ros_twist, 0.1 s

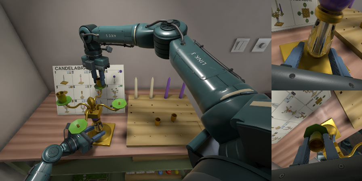R 593 -189 256, -3 3 -100, -85 -52 1, 29. L 502 -107 44, 28 -90 -33, -96 -29 0, 54. Base. Head -35 37. Camera 99 -50 568, 65 -46 -61, -58 -81 0

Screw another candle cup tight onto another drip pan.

right_twist: {linear: {x: 0.000, y: 0.000, z: 0.000}, angular: {x: -0.05, y: 0.04, z: -1.99}}
right_gripper: {position: 0.000}
left_twist: {linear: {x: 0.000, y: 0.000, z: 0.000}, angular: {x: 0.00, y: 0.00, z: 0.00}}
left_gripper: {position: 0.054}
cmd_vel: {linear: {x: 0.000, y: 0.000}, angular: {z: 0.00}}
head: {pan: 0.00, tilt: 0.00}
